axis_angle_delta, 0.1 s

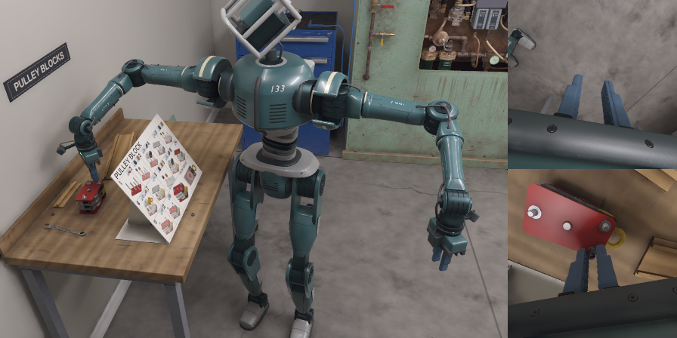R 346 -577 106, 0 0 -100, -54 -84 0, 12. L 309 622 100, 0 0 -100, 80 60 0, 26. Base. Camera 1339 565 1042, -75 -37 -56, -42 91 -4

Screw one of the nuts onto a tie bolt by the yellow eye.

right position: -0.3 0.3 -0.2; gripper: 0.9
base: 0.0 0.0 0.0
